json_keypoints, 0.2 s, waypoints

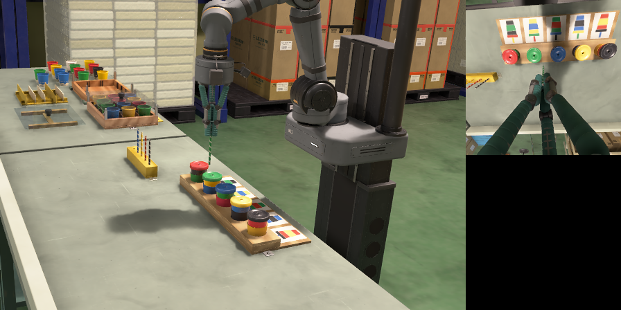R 463 55 222, 0 -1 -100, -64 77 -1, 5. Base. Camera 1111 1427 706, -44 -83 -34, -89 44 6
{"arm": {"points": [462.9, 55.6, 341.8, 471.1, 45.3, 221.9, 455.1, 64.5, 221.7]}, "base": [0.0, 0.0, 0.000]}

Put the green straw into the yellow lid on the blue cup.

{"arm": {"points": [453.1, 107.8, 336.8, 461.7, 97.5, 216.8, 444.7, 117.9, 216.8]}, "base": [0.0, 0.2, 0.000]}
